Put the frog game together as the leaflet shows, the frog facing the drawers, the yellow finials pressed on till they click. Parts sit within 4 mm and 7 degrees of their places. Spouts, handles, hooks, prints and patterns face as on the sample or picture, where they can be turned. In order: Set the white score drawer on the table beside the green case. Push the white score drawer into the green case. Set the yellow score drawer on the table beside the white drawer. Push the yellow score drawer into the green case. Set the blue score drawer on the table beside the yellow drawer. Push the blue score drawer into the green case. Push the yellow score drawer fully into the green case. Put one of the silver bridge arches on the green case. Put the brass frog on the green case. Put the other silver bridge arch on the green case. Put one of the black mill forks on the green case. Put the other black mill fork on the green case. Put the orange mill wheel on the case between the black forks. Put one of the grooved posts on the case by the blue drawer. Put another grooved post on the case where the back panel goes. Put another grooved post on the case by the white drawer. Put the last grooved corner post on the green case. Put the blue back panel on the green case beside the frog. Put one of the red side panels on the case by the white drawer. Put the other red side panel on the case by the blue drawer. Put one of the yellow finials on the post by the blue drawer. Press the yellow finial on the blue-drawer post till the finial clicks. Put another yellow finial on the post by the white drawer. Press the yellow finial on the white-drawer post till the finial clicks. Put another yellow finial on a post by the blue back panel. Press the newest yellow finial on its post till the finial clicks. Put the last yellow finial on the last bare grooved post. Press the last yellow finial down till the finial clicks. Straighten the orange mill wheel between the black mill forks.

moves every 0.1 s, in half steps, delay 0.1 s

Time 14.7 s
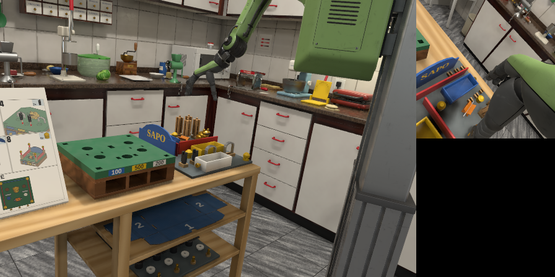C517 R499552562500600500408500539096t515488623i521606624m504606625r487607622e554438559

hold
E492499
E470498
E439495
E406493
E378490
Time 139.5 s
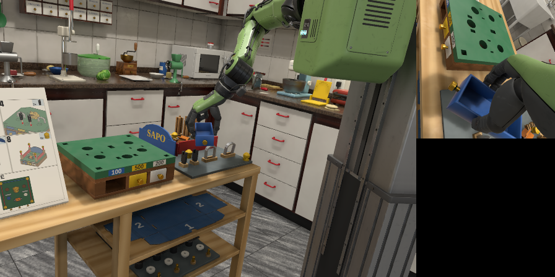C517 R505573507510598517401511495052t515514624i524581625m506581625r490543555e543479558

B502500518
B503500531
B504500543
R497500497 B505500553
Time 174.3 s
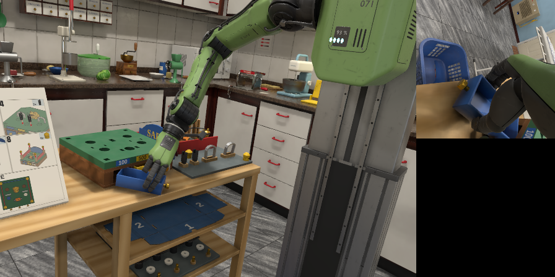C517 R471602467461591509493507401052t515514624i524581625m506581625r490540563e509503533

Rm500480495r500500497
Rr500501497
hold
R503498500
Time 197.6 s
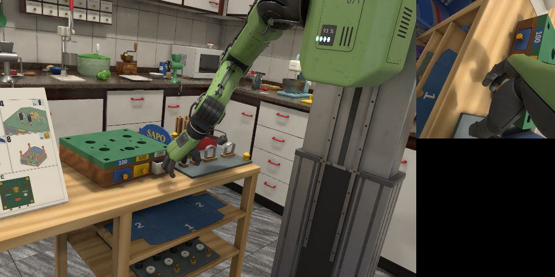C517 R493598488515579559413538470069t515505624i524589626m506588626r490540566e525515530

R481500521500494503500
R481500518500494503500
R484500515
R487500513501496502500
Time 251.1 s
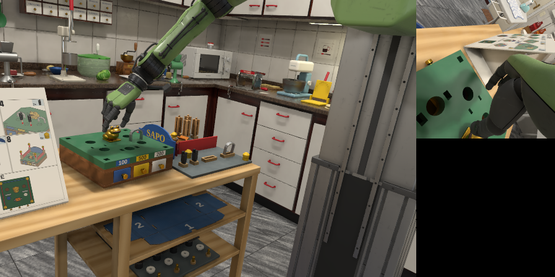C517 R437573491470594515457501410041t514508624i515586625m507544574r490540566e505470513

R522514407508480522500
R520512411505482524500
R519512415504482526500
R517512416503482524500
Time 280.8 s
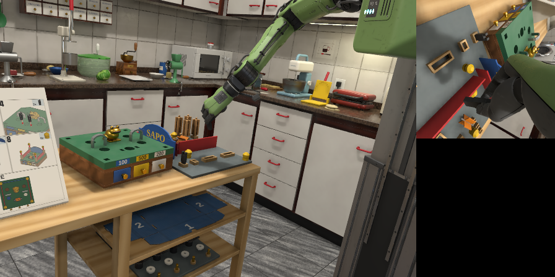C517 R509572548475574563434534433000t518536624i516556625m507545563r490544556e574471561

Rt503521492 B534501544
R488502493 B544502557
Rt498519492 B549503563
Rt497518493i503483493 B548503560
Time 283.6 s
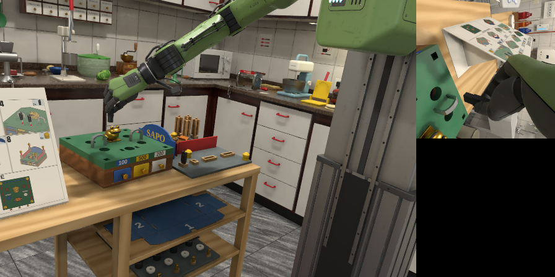C517 R435558483445571543443506418000t520537624i516556625m507545563r490544556e517482530

R477520420486494515500
R475522414489496514500t499519492
R474522408490496513500
R475520404489494512500
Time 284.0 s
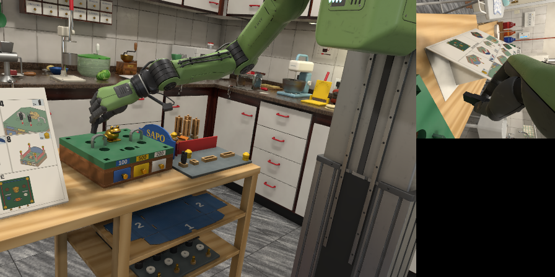C517 R429562466436568535446492416000t520538624i517557625m507545563r490544556e527511518

R477518400490494510500
R479516402491494508500
R482512401491492508500
R483508402490492507500
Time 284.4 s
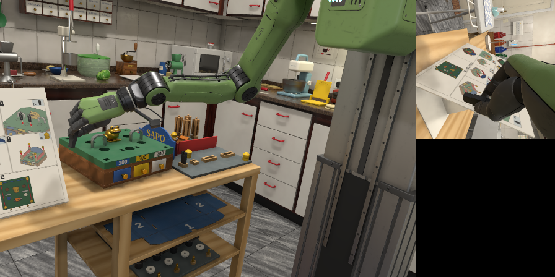C517 R424566444430566527451483415000t519538624i517557625m507545563r490544556e529529495

R486506402490492507500t499518493i502481492
R486504402491492508500
R488502403491492508500
R489500404491492508500
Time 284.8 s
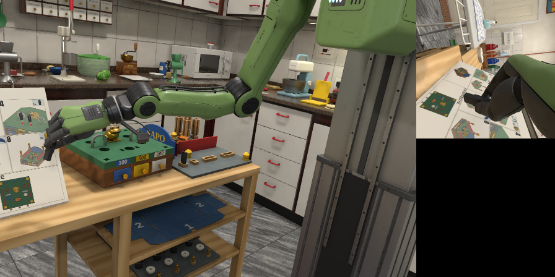C517 R420567422425563518457474413000t518538624i516557625m507545563r490544556e528536475

R493502410493492510500
R494502421494492508500
R496500432494494505500
R499498444495496504500t499518493
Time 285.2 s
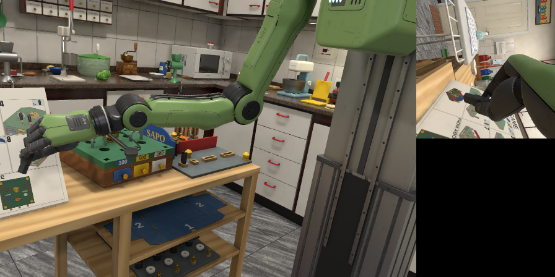C517 R417567404420559511464467413000t518538624i516557625m507545563r490544556e526538459

R502498467498496503500
hold
R501500498
hold
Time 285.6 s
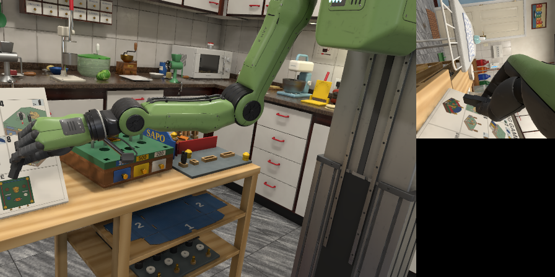C517 R417567398419558508466465413000t517538624i516557625m507545563r490544556e525538453

B499500499
B490500491
B476501476
R505496506t499518493i504480491 B462501463
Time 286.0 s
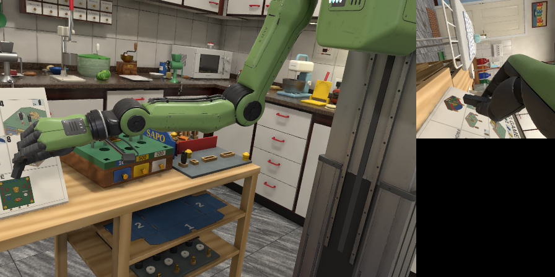C517 R418568401419558510464466413000t517538624i516557625m507545563r490544556e527538454

B457502459
B461501463
R501498498 B475501476
R492504491 B490500490
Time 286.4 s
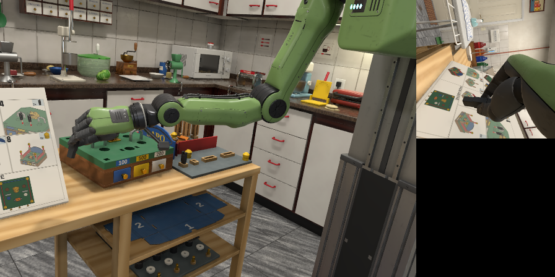C517 R433566431420558519455465418000t515537624i516556625m507545563r490544556e545538470

R487508491 B497500488
B495500473
R502500505 B490501454
R511492510 B485501441
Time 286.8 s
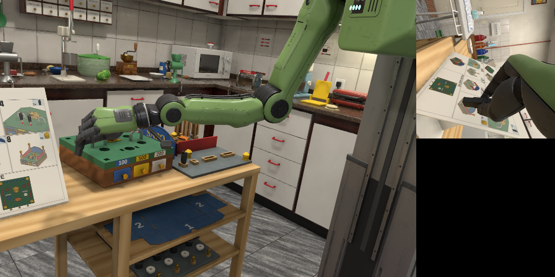C517 R433568441422558524450466421000t514537624i516556625m507545563r490544556e549538474

R508494506 B483501435
R502498501 B482501433
R497502497500500500500 B483501435
B485501442
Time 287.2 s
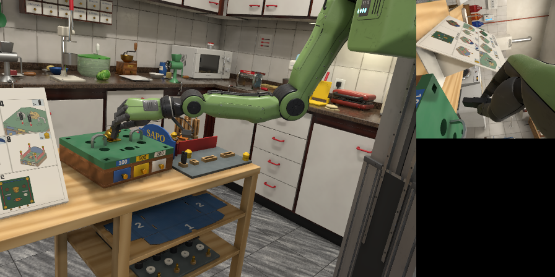C517 R445567479428558539435465432000t514537624i516556625m507545563r490544556e564538487

Rt503518493i503481492 B488501453
B492501467
R498500498 B496500483
R495502493
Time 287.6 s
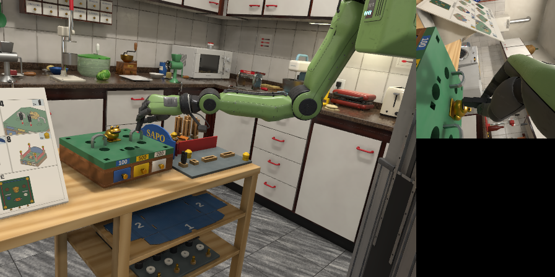C517 R456567501434558547427465441000t515537624i516556625m507545563r490544556e576538495

R495502495
hold
hold
hold
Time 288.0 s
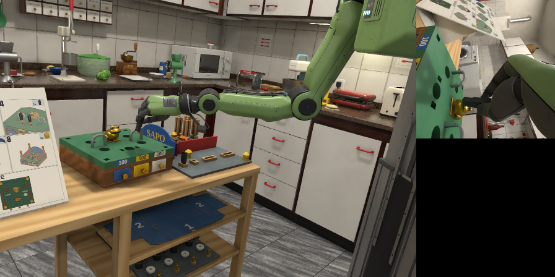C517 R455567500434558547427465441000t515537624i516556625m507545563r490544556e577538495

hold
hold
Rt503519493r499499503
hold
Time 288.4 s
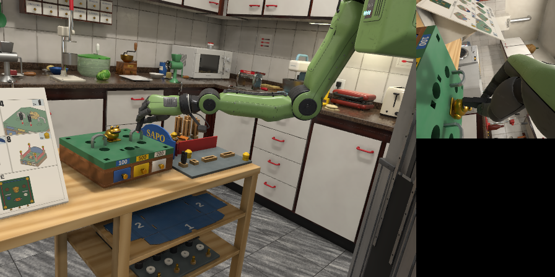C517 R455567500434558547427465441000t515537624i516556625m507545563r490543556e577538495

hold
Rr500498502
hold
hold
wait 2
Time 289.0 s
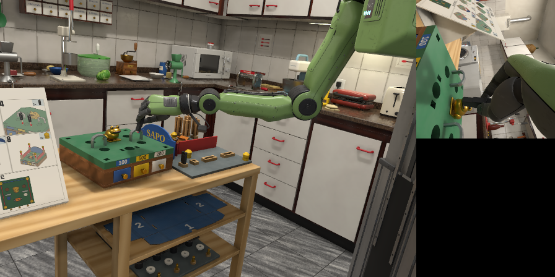C517 R455567500434558547427465441000t515537624i516556625m507545563r489541560e577538495

hold
R509486511500502498500
R517476526502502496500
R531484546505504493500
R545498564507506491500
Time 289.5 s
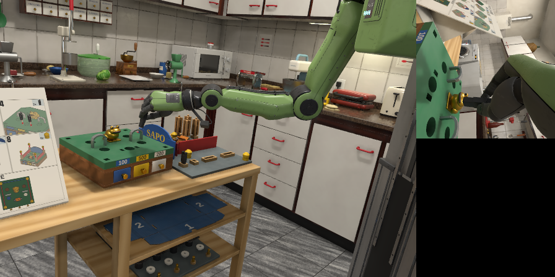C517 R458564504435559549426467442000t515537624i516556625m507545563r489541560e579538497

R551506575507506489500
R555508577507506489500
R555506575509506489500
R556506571509506489500
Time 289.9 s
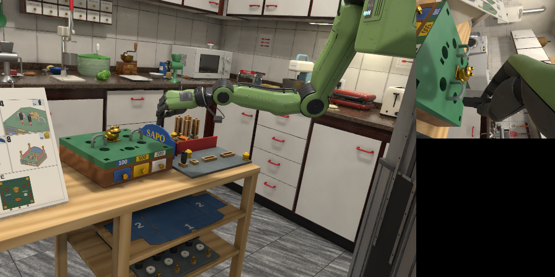C517 R470565520443561555421477443000t515537624i516556625m507545563r489541560e587537509

R551506563507504489500
R545506556507504489500
R541506547507504491500
R534506536507502493500
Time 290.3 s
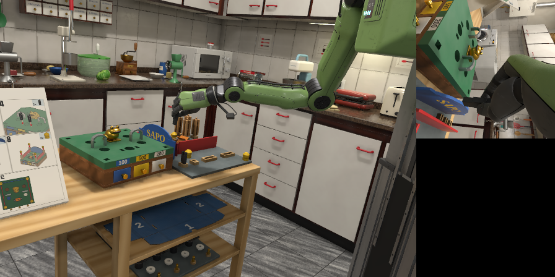C517 R481567533450562560418487445000t515537624i516556625m507545563r489541560e596533521

R520502521
R505500507502502498500
hold
hold
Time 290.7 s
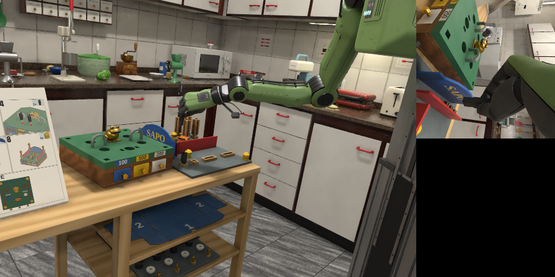C517 R485567537452562562417490445000t515537624i516556625m507545563r489541560e600531526

R500500500500500500500
hold
B501500505
B505500518
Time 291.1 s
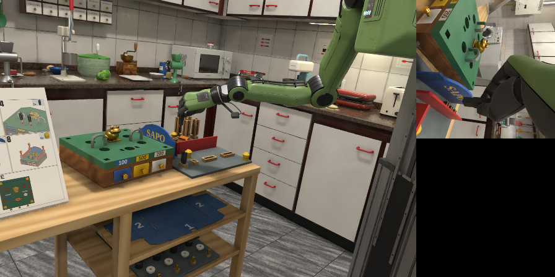C517 R485567537452562562417490445000t515537624i516556625m507545563r489541560e600531526

R498500498 B510500537
R495500495 B515501552
B517501560
R495500497 B517501559
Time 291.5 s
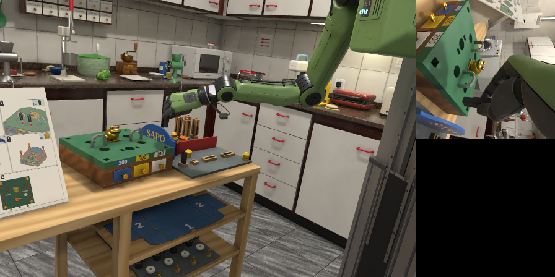C517 R470567519444562556424490435000t515537624i516556625m507545563r489541560e588531523

B515501551
B511500537
B505500519
R505498504
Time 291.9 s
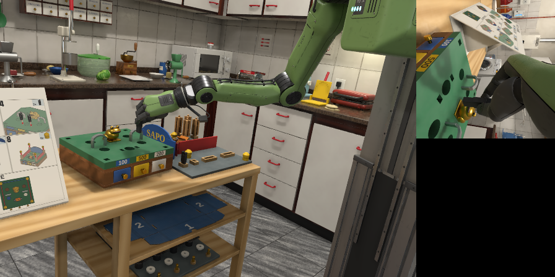C517 R454567497438562548434491426000t515537624i516556625m507545563r489541560e569531516

hold
hold
hold
hold
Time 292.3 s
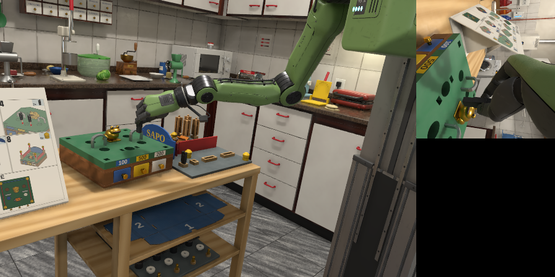C517 R455567497437562548434490426000t515537624i516556625m507545563r489541560e569531516

R501518503
R503536508
R504542506498500499500
R501538503
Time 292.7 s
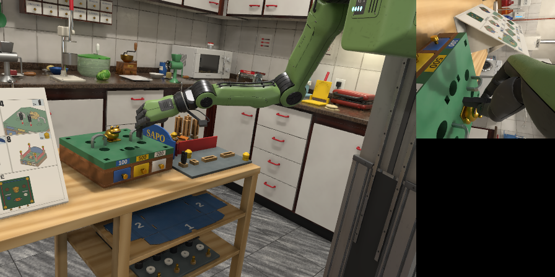C517 R455572498438562547434490426000t515537624i516556625m507545563r489541560e569531516

R500532500
R501524498
R501512498500500500500
hold
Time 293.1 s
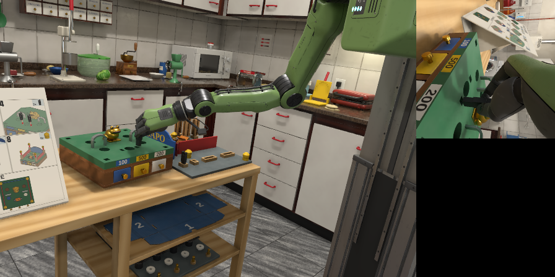C517 R455579498438563547434490425000t515537624i516556625m507545563r489541560e569533513

hold
R500502500
R500504500
R501506498
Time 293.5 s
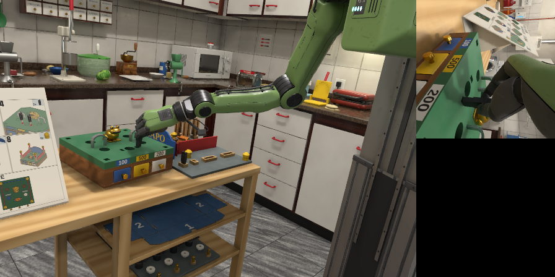C517 R455579499438563547434490425000t515537624i516556625m507545563r489541560e569533513

R501506498
R500504500
R500506500
hold
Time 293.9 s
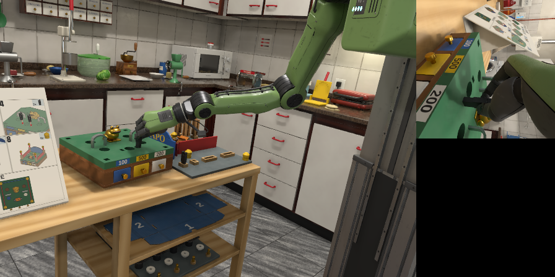C517 R455580498437563546434490425000t514537624i516556625m507545563r489541560e569533512

R500506500501500498500
hold
hold
R501508503
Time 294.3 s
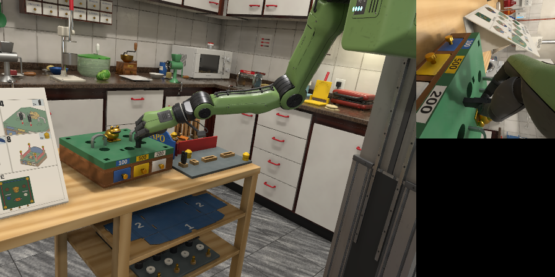C517 R455580498437563547434490425000t514538624i516556625m507545563r489541560e568533512

R501512503499502497500
R501514503
R503516503
hold
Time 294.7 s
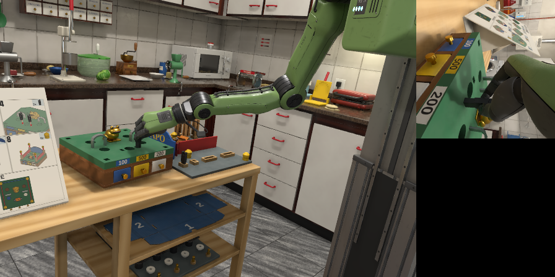C517 R455580498438563547434490426000t512538624i516557625m507545563r489541560e568533511

hold
hold
R501506503499502497500
R502498501496502499500
R501498503
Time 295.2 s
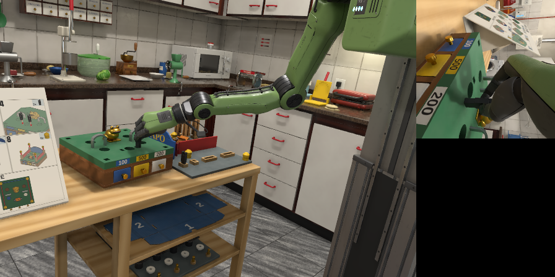C517 R455580498438564546433489426000t512538624i516557625m507545563r489541560e568533511

R499498502
hold
R500498500
hold
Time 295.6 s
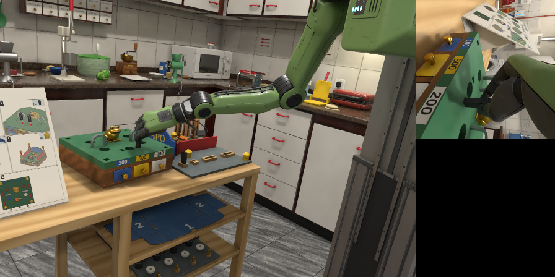C517 R455580498439564546433489427000t513538624i516557625m507545563r489541560e568533512

hold
hold
R500500500498502499500
hold
R500504500
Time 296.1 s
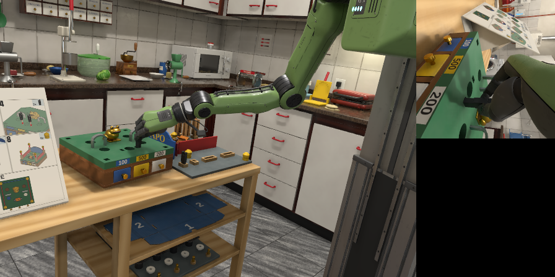C517 R455580498439565546433488427000t513538624i516557625m507545563r489541560e568533512

R500506500
R502508501
R502508501
hold
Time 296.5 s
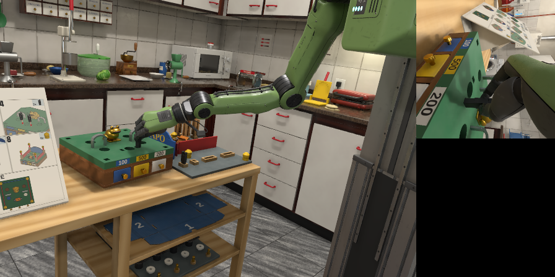C517 R455580498439564546433488427000t512538624i516557625m507545563r489541560e568533512

hold
R502502501498502499500
R500498500496502499500
R499496502
R498496499
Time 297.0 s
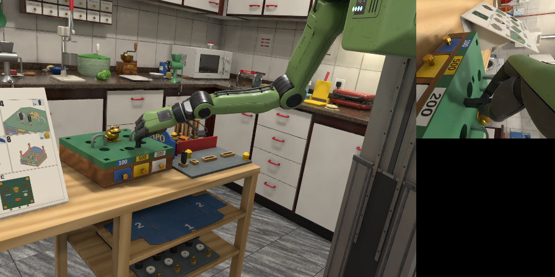C517 R455580498439565545432487428000t512538624i516557625m507545563r489541560e568533512

hold
hold
hold
R500500500
R499502502499498502500
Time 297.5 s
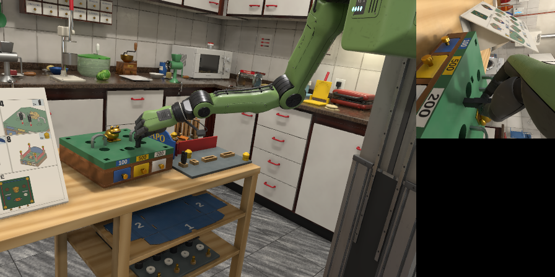C517 R455580498440565546432487428000t513538624i516557625m507545563r489541560e568533512

hold
R500504500
R500506500
R500508500
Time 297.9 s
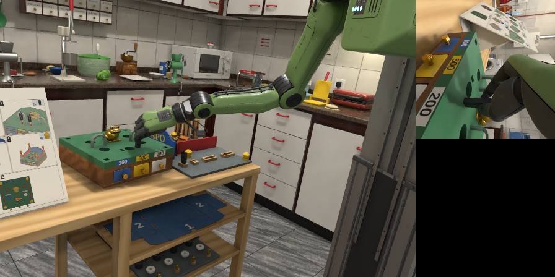C517 R454580499439565545432486428000t513538624i516557625m507545563r489541560e568533512

hold
hold
hold
R502508501
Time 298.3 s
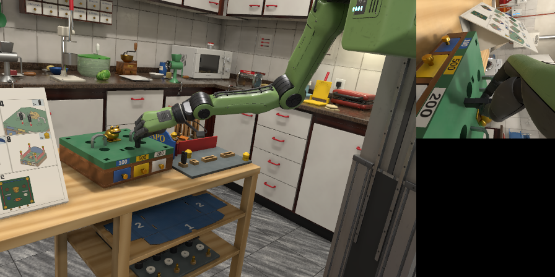C517 R454581498438565545433486427000t512538624i516557625m507545563r489541560e568533512

hold
hold
R502504501
R504504501
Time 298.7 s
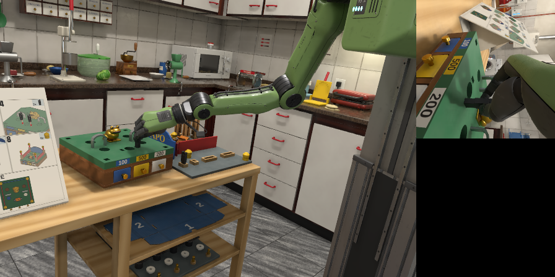C517 R454581498438565545433486427000t512538624i516557625m507545563r489541560e568533512

R502504501
R498502499
R498504499
R499502502
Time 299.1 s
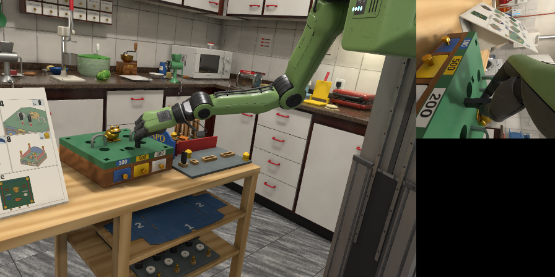C517 R454580498438565545433486427000t512538624i516557625m507545563r489541560e568533512

R499500502
R499502502
R499506502
R498506499
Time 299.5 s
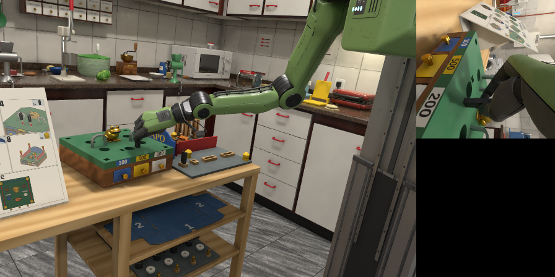C517 R454580499439565545432486428000t512538624i516557625m507545563r489541560e568533512

R500506500501500498500
hold
R502508501
hold
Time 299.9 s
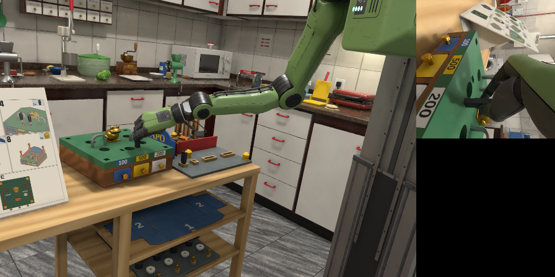C517 R454581499439565545432487428000t512538624i516557625m507545563r489541560e567533511

R502510501
hold
hold
R501508503
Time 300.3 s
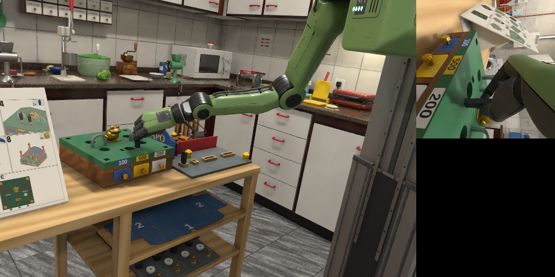C517 R454581498438564545433486427000t511538624i516557625m507545563r489541560e567533511

R501510503
hold
hold
hold
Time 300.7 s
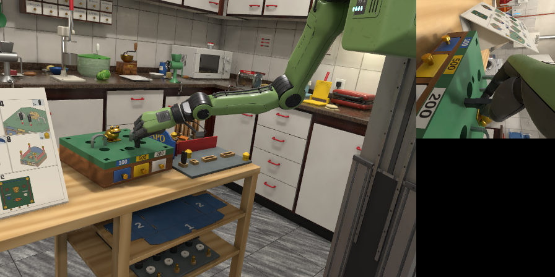C517 R454581498438564545433486427000t511538624i516557625m507545563r489541560e567533511

hold
R503508503
R504506501
R502506501
R500504500
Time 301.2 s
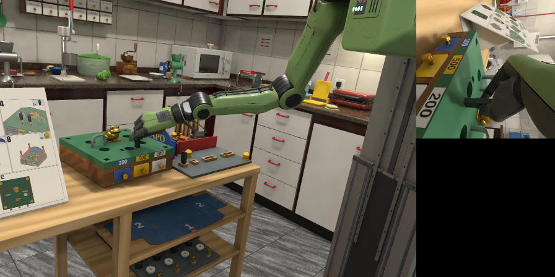C517 R454581498438565545433486427000t511538624i516557625m507545563r489541560e568533511

R498504499
R497502501
R499502504500500500500
hold
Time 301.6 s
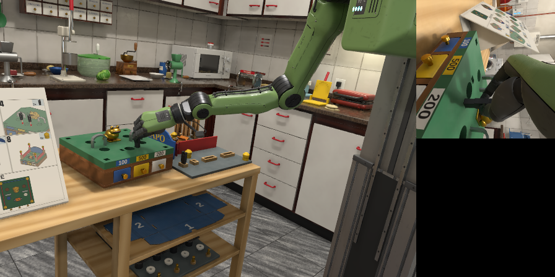C517 R454581498439565545432487428000t512538624i516557625m507545563r489541560e567533511

R501500503
hold
R499504502
R500506500
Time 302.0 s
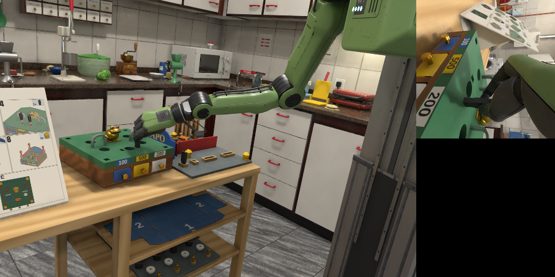C517 R454580499439565545432487428000t512538624i516557625m507545563r489541560e567533512

hold
R500506500
hold
R502504501
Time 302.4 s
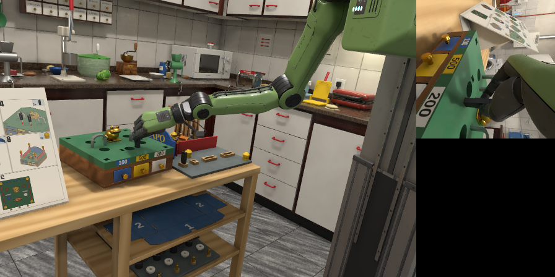C517 R454581499438564545433486427000t512538624i516557625m507545563r489541560e567533511

R504502501
R504504501
R503502499
R501502496
